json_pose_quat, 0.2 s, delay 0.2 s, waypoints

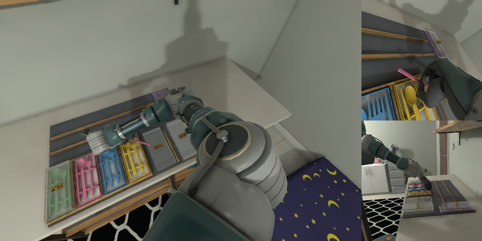R 500 -205 55, 1 -5 -100, 24 -97 5, 0, tips 18 37 106, 19 54 108, 6 44 64, -10 42 57, -21 41 52. Base. Head -56 55. Camera 94 -63 714, 32 -47 -82, -83 -56 0
{"arm": {"position": [0.500, -0.205, 0.055], "rotation": [0.025, 0.992, 0.123, 0.000], "gripper": 0.000, "thumb": [0.018, 0.037, 0.106], "index": [0.019, 0.054, 0.108], "middle": [0.006, 0.044, 0.064], "ring": [-0.010, 0.042, 0.057], "little": [-0.021, 0.041, 0.052]}, "base": [0.000, 0.000, 0.000], "head": [-0.972, 0.960]}

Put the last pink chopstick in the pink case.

{"arm": {"position": [0.499, -0.189, 0.056], "rotation": [0.024, 0.978, 0.209, 0.002], "thumb": [0.018, 0.041, 0.105], "index": [0.019, 0.051, 0.106], "ring": [-0.010, 0.041, 0.058]}, "head": [-0.970, 0.960]}
